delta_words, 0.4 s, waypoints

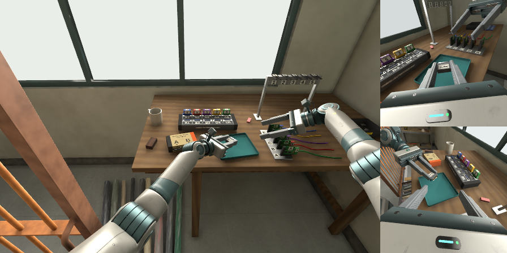R 349 532 699, -80 53 30, 35 0 94, 104. L 196 586 685, 71 32 63, 66 0 -75, 41. Camera 655, 0 59 81, 100 0 0

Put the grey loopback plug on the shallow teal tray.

R right 0 L left 2 down 6 near 4 tipaway 1 tipright 1 close 10
